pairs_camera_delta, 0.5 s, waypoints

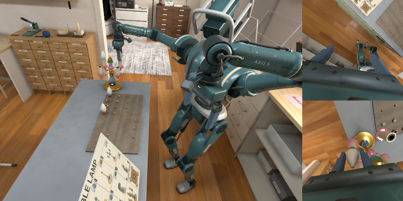R -231 -325 1250, -5 79 61, -12 60 -79, 42. L 150 39 548, -6 78 62, -40 -58 71, 110. Base. Camera 763, 5 -78 -62

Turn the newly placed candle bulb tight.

R: position x=+0 y=+0 z=+0 rotation rx=+0.7 ry=-5.6 rz=-3.9 grip=-40 | L: position x=+0 y=+0 z=+0 | base forward=+0 left=+0 turn_left=+0.0
